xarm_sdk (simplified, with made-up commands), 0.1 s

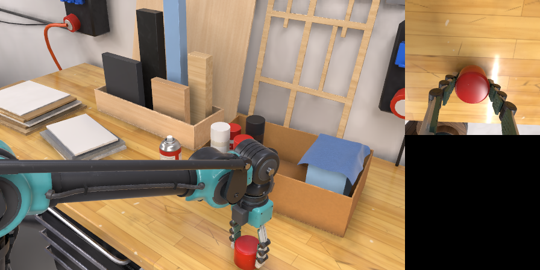R 721 227 32, 0 0 -100, 57 -82 -1, 64. Camera 542 -395 714, 10 86 -50, 99 -12 0
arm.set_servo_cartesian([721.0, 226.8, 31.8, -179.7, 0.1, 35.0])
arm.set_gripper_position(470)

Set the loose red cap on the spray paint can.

arm.set_servo_cartesian([718.0, 233.4, 46.6, -179.7, 0.0, 35.0])
arm.set_gripper_position(428)
